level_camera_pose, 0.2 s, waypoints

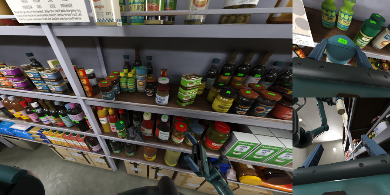R 172 392 215, -62 -75 23, 34 1 94, 100. L -102 -153 328, 18 41 89, 98 -1 -20, 70. Base. Head 10 35. Camera 1438, 0 57 82, 100 0 0
R543598304438425523534501594100 L474462332518541589598499480070 B500500500 E500500

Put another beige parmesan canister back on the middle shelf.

L475475332518542589598499481060
